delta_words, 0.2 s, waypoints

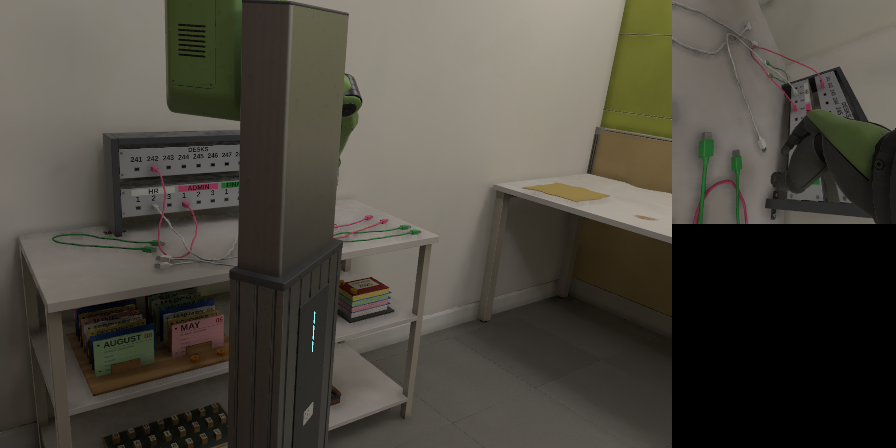R -146 482 1775, -24 81 54, -96 -10 -28, 17, tips 15 24 124, 15 70 125, 6 43 74, -10 40 66. Base. Camera 1352, 2 30 95, 100 -7 0

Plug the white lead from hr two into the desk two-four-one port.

R left 33 down 19 away 9 tipaway 5 cw 5 tipright 1 open 1t500500500i500500500m500500500r500500500 B500500500
